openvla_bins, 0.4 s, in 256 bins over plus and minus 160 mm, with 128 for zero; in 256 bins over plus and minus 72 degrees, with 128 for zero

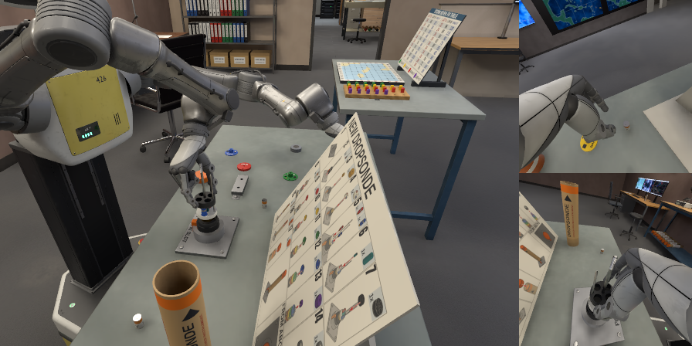R -137 57 756, 32 91 28, -59 42 -68, 34, tips 13 14 134, 16 80 136, 7 49 67, -11 47 60. L 254 1 899, -2 97 23, -99 -5 16, 17, tips 15 -28 134, 17 -74 135, 7 -47 80, -11 -43 71. Base. Camera 566, -1 -86 -52

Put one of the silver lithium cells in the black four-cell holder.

128 128 128 128 128 128 104 127 126 127 128 136 128 128 128 134 128 126 135 128 128 128 128 128 128 41 128 128 128 128 128 128 128 128 128 128 128 128 128 128 128
